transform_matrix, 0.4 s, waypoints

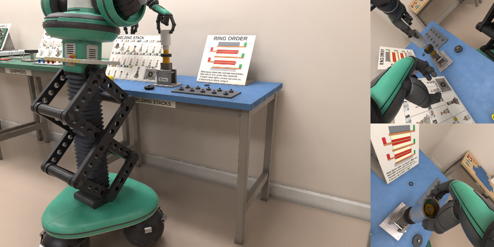R 470 -48 1043, 0 0 -100, 35 -94 0, 47, tips 14 13 124, 24 75 125, 6 75 125, -10 43 56, -22 42 51. L 455 216 1040, 0 0 -100, 0 100 0, 36, tips 15 -21 124, 24 -73 126, 6 -72 125, -10 -40 66, -21 -39 60. Base. Camera -790 -1147 1049, 76 58 -30, 61 -79 -1
right matrix: 0.938 0.345 0.002 0.470 0.345 -0.938 0.000 -0.048 0.002 0.001 -1.000 1.043; gripper: 0.047; thumb: 0.014 0.013 0.124; index: 0.024 0.075 0.125; middle: 0.006 0.075 0.125; ring: -0.010 0.043 0.056; little: -0.022 0.042 0.051
left matrix: -1.000 0.003 -0.003 0.455 0.003 1.000 0.001 0.216 0.003 0.001 -1.000 1.040; gripper: 0.036; thumb: 0.015 -0.021 0.124; index: 0.024 -0.073 0.126; middle: 0.006 -0.072 0.125; ring: -0.010 -0.040 0.066; little: -0.021 -0.039 0.060
base: 0.000 0.000 0.000

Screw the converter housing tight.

right matrix: 0.941 0.340 0.000 0.471 0.340 -0.941 0.001 -0.047 0.001 0.000 -1.000 1.043; gripper: 0.058; thumb: 0.014 0.008 0.124; index: 0.024 0.082 0.126; middle: 0.006 0.083 0.126; ring: -0.010 0.042 0.058; little: -0.021 0.041 0.052
